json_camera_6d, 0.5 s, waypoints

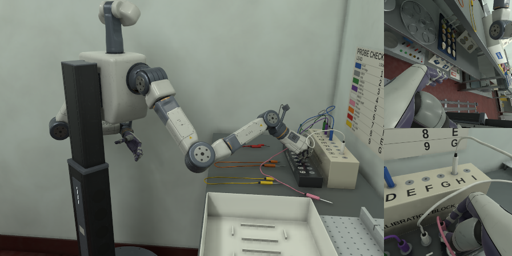R 460 109 1347, 42 66 63, 70 20 -68, 0, tips 15 37 124, 16 58 125, 6 45 63, -10 43 56, -22 42 51. L -302 97 1556, -24 33 -91, -87 -50 5, 96, tips 15 12 123, 21 -106 124, 4 -106 125, -13 -107 122, -28 -104 102. Base. Camera 591, 1 -95 -31
{"right": {"position": [0.460, 0.109, 1.347], "rotation": [0.577, -0.725, 0.375, 0.700, 0.204, -0.684], "gripper": 0.000, "thumb": [0.015, 0.037, 0.124], "index": [0.016, 0.058, 0.125], "middle": [0.006, 0.045, 0.063], "ring": [-0.010, 0.043, 0.056], "little": [-0.022, 0.042, 0.051]}, "left": {"position": [-0.302, 0.097, 1.556], "rotation": [0.440, -0.800, -0.408, -0.865, -0.499, 0.046], "gripper": 0.096, "thumb": [0.015, 0.012, 0.123], "index": [0.021, -0.106, 0.124], "middle": [0.004, -0.106, 0.125], "ring": [-0.013, -0.107, 0.122], "little": [-0.028, -0.104, 0.102]}, "base": [0.000, 0.000, 0.000]}

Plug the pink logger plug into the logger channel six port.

{"right": {"position": [0.460, 0.096, 1.343], "rotation": [0.577, -0.726, 0.375, 0.700, 0.203, -0.684], "gripper": 0.000, "thumb": [0.016, 0.043, 0.123], "index": [0.017, 0.054, 0.124], "middle": [0.006, 0.045, 0.064], "ring": [-0.011, 0.043, 0.057], "little": [-0.021, 0.041, 0.052]}, "left": {"position": [-0.302, 0.097, 1.556], "rotation": [0.440, -0.800, -0.408, -0.865, -0.499, 0.046], "gripper": 0.096, "thumb": [0.015, 0.012, 0.123], "index": [0.021, -0.106, 0.124], "middle": [0.004, -0.106, 0.125], "ring": [-0.013, -0.107, 0.122], "little": [-0.028, -0.104, 0.102]}, "base": [0.000, 0.000, 0.000]}
